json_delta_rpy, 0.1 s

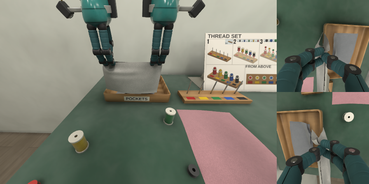R 489 -33 193, 18 2 -98, -98 -4 -18, 0, tips 0 -3 145, 12 3 146, -12 5 147. L 484 110 192, 18 0 -98, 98 4 18, 0, tips 0 5 146, 12 -6 147, -12 -5 147. Base. Head 3 32. Camera 197 5 260, 85 5 -53, 5 -100 0

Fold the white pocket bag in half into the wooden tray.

{"right": {"position": {"x": 11.8, "y": -0.8, "z": -0.5}, "rotation": {"roll": 0.0, "pitch": -0.7, "yaw": 0.0}}, "left": {"position": {"x": 11.7, "y": -0.4, "z": -0.8}, "rotation": {"roll": -0.2, "pitch": -0.8, "yaw": -0.1}}}
